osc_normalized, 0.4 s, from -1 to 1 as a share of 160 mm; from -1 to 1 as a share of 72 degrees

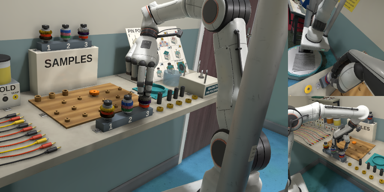R 502 26 96, 0 0 -100, -77 64 0, 21, tips 21 43 176, 34 85 178, 9 87 178, -15 60 80, -31 60 72. Base. Camera -360 558 463, 80 -49 -36, -49 -87 10

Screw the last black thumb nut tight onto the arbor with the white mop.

[-0.002, 0.002, 0.001, 0.003, 0.000, 0.429, 0.56, -0.003, -0.030, 0.002, 0.001, 0.022, 0.002, 0.000, 0.020, 0.001, 0.008, -0.003, 0.002, -0.010, 0.000, 0.000, 0.000, 0.000, 0.000]
